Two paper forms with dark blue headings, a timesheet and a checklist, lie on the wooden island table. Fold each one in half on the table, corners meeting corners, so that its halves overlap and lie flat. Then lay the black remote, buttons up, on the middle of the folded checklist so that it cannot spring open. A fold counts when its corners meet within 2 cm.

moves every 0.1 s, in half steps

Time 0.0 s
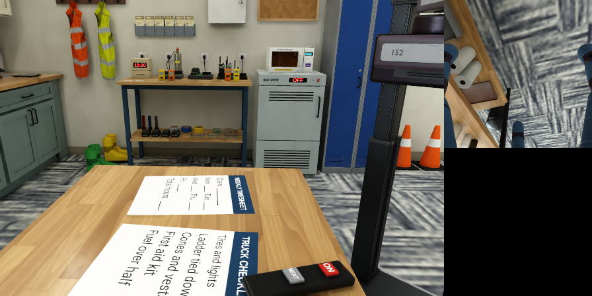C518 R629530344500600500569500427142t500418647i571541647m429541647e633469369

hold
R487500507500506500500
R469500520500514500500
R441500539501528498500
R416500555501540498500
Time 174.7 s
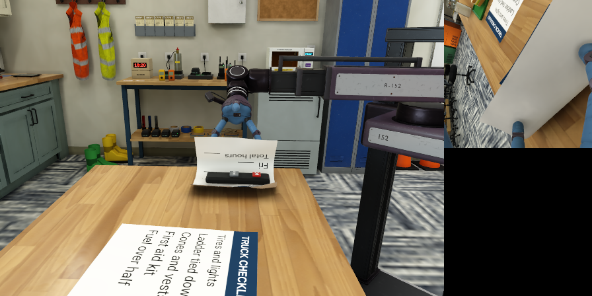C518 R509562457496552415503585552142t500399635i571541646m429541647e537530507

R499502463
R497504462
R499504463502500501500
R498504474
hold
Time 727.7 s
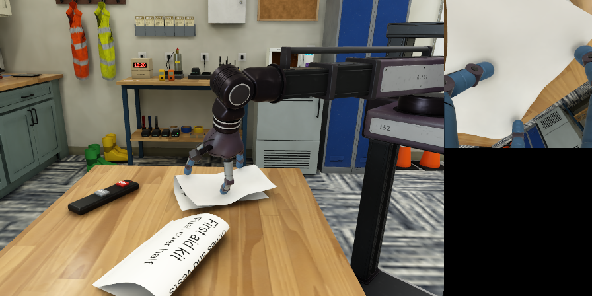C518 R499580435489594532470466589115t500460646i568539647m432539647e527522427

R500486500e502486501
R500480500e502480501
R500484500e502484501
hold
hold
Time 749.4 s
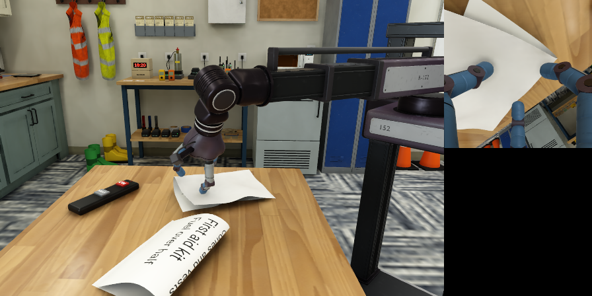C518 R486578431481589541464455582062t500459647i533519647m467519647e519523419

R494512515488502493500
R491516518484504492500
R490516519481506490500
R490516519478506491500
R491514518478506491500
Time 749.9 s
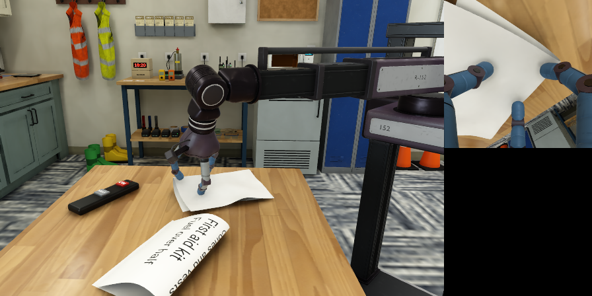C518 R484581435488595530464468588062t500459647i533519647m467519647e514523427

R492514516478506491500
R493512514478506491500
R493510512478504491500
R494508511475504491500
R495506509475502491500
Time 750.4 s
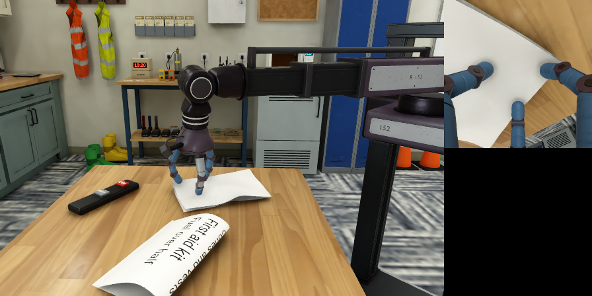C518 R483584437495599513466486593062t500459647i533519647m467519647e509523438

R496504507475502491500
R496502507478502491500
R497500505478502491500
R497498505477500492500
R499496506475500491500
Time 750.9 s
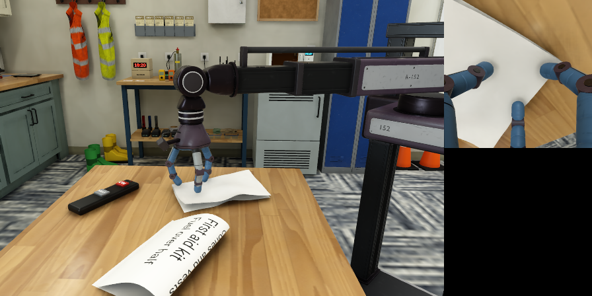C518 R483584438502600495467505594062t500459647i533519647m467519647e505523448

R499494506477500492500
R498494504481500492500
R499494502485500494500
hold
hold
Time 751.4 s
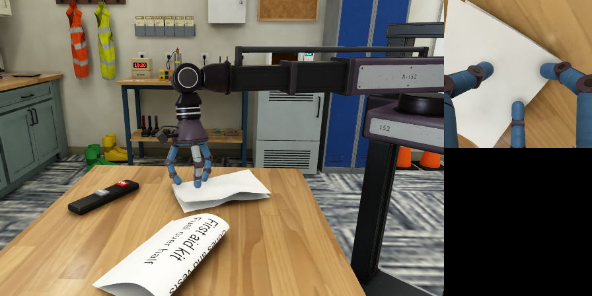C518 R483583439507598481467520592062t500459647i533519647m467519647e503523456

hold
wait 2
R499506502
R500516500e499516502
R500522500e499522502
R500518500e499520502
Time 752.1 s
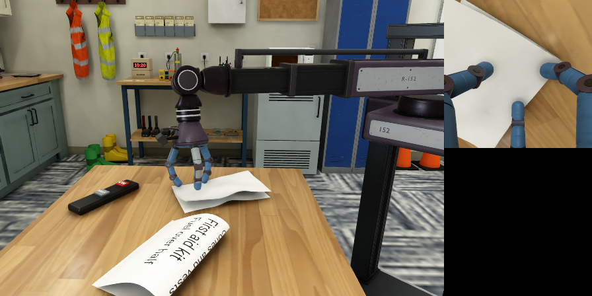C518 R483585439507598481467520592062t500459647i533519647m467519647e503525456

hold
hold
hold
Ri498501500m500501500
Rm500502501
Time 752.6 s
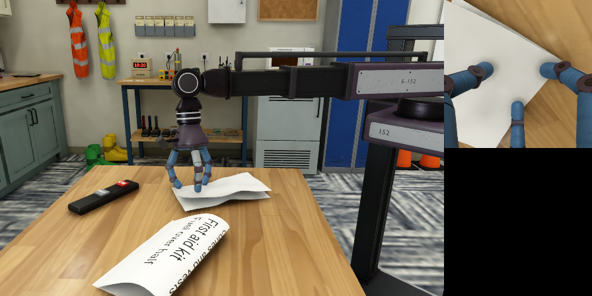C518 R483586439507598481467520592062t500459647i533518646m467518646e503526456

R498504499i498502501m500503501
Ri497502501
Ri497503501m500504501
R499502497
Ri499502501m500502501
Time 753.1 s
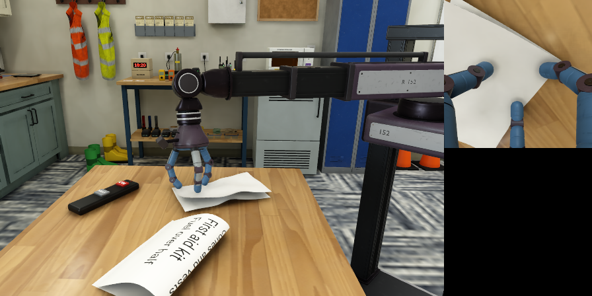C518 R482586439506598482467519593061t500459647i533518646m467518646e503526456

Ri499503501m501503502
Ri499504501m501504502
Ri498505502m501506503
R499502497i497506502m501507503
Ri496507502
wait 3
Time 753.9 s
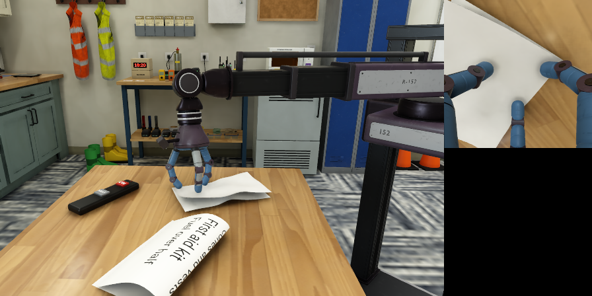C518 R483586439506598482467519593061t500459647i534518647m468518647e503526456

hold
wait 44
R496498498
R496484498e498482508
R496464498e498464508
R498444499i500498499m499500499e497450510
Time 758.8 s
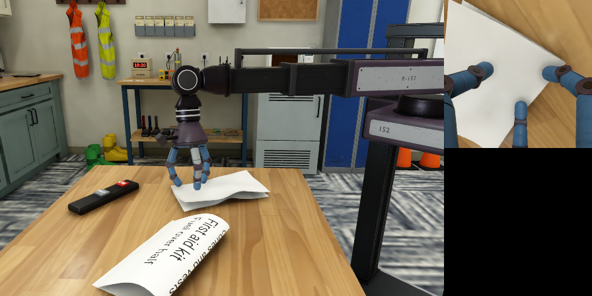C518 R482583439507598482467520592064t500459647i530524648m468524649e503524456

R502432501e498444508
R502436501m499496498e499444506
R500446500e499446502
R500462500500500500500e500462500
hold
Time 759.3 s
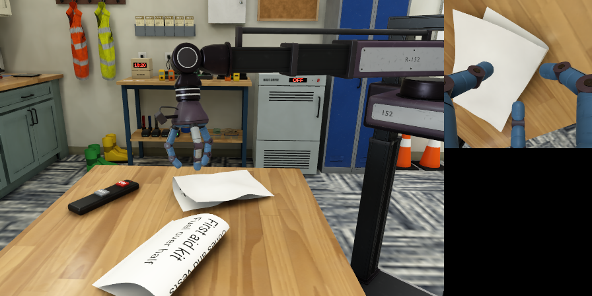C518 R483571439507598481467521592062t500459647i532519647m467519647e503512456

hold
hold
hold
hold
hold
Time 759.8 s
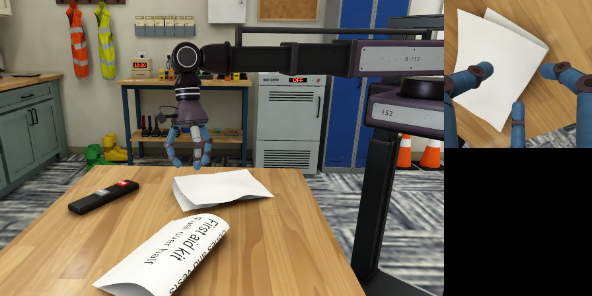C518 R482572439507598480467521592062t500459647i532519647m467519647e503511457

hold
hold
hold
hold
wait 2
R504502497507500504500
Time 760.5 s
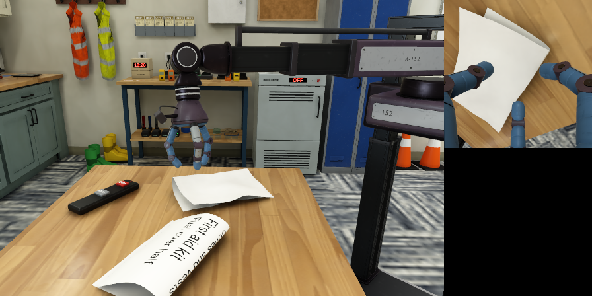C518 R482572439507598480467521592062t500459647i532519647m467519647e503511457

R507506495514498507500
R513508489524496510500
R515506485531496514500
R516504483535496516500
R518500483536494517500
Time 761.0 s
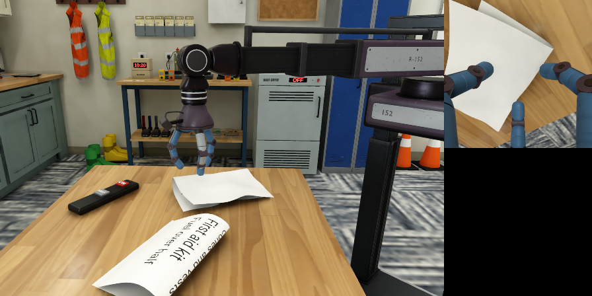C518 R485573437499600498465501594062t500459647i532519647m467519647e509511446

R518494483537494515500
R518488483539494516500
R517482484539496516500
R517478484537496515500
R515478488530496511500
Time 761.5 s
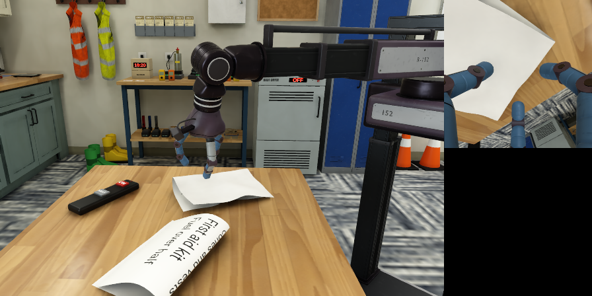C518 R488570434487595527463470588062t500459647i532519647m467519647e519511428

R510482489523496508500
R506488494513498505500
hold
hold
hold
Ri510506500m490505500
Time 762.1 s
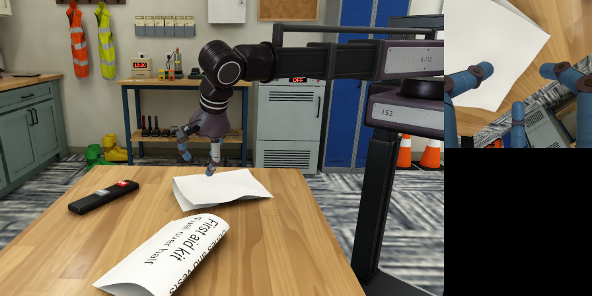C518 R489568433483591537463459583062t500459647i532519647m467519647e522511422

hold
hold
hold
Rm499501500
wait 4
R500504500
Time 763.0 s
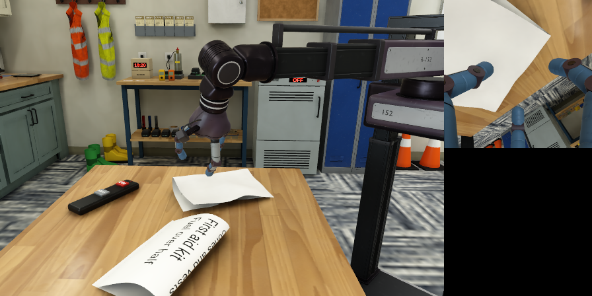C518 R489568433483591537462460583076t500459647i542524647m458524647e522511422

R500518500e501520498
R500536500e500536500
R500552500e500548500
R500556500e500554500
R500550500e501552498
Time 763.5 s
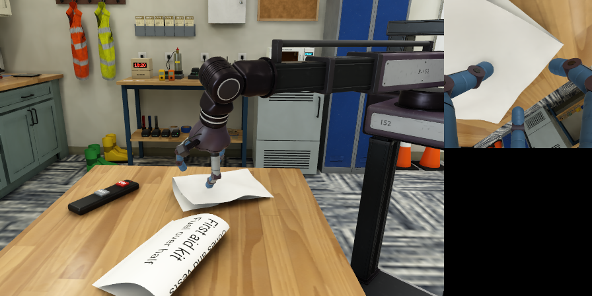C518 R490576433483592537462460583076t500459647i542524647m458524647e522519422

R500534500e501534498
hold
hold
hold
hold
R498502504496500498500
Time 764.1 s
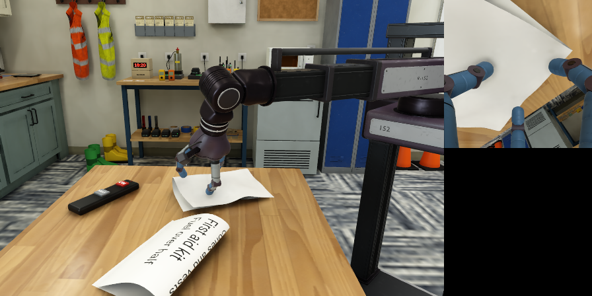C518 R490579433483591537462460583076t500459647i542524647m458524647e522523422

R498506508493502496500
R495510513488502493500
R492514516481504492500
R491514518480504491500
R491514518478504491500
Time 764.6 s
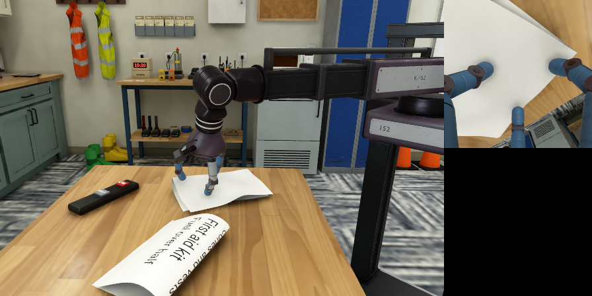C518 R488582436489596526463471588076t500459647i542524647m458524647e519523429

R492512516478504491500
R493510514478504491500
R494508511478504491500
R494508511478502491500
R495506509478502491500
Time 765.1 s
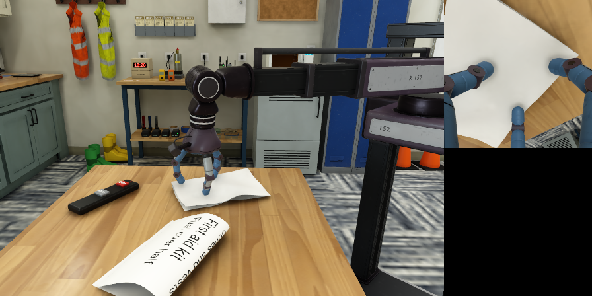C518 R487584438496599510464490593076t500459647i542524647m458524647e514523440

R495504509478504491500
R496500507478504491500
R497498505478502491500
R497498505478500491500
R498496504478500491500
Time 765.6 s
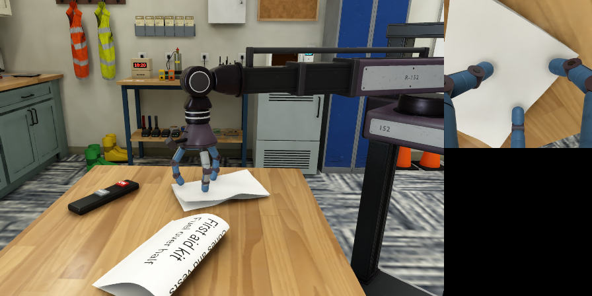C518 R487584439503600492465508593076t500459647i542524647m458524647e509523450

R498496504481500492500
R499496502485500494500
hold
hold
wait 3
R500506500
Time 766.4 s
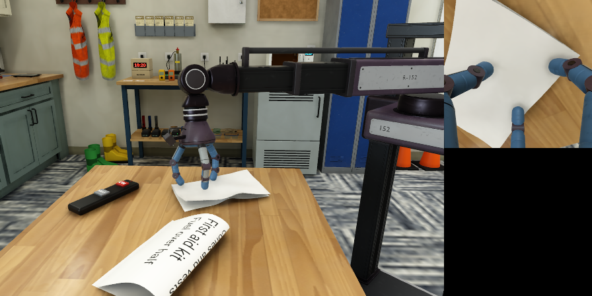C518 R487584439506599484465517592076t500459647i542524647m458524647e507523455

R500514500e502514501
R500516500e502518501
R500512500
hold
hold
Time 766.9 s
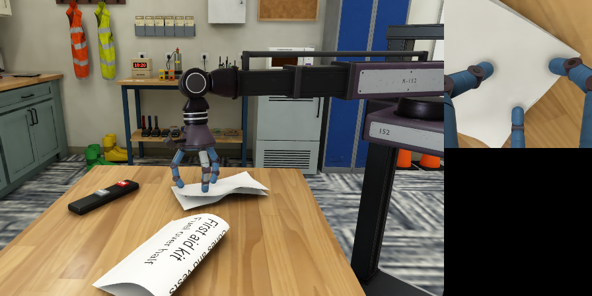C518 R487586439506599484465517592076t500459647i543524646m458524646e507526455

Ri499501501m499501501
Ri498502501m498502501
Ri498503502m498503502
Ri497504502m497504502
Rm498505502
hold
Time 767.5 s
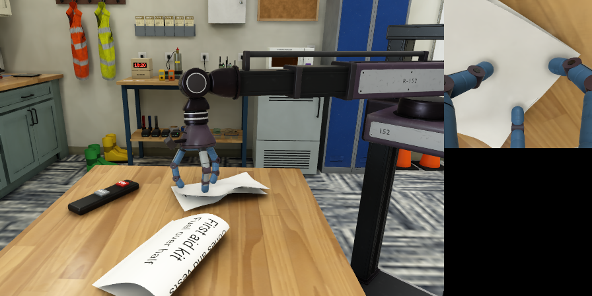C518 R487586439505599485465516592076t500459647i543524647m458524647e507526455

hold
hold
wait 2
Ri499501500m499501500
hold
Rm498502500
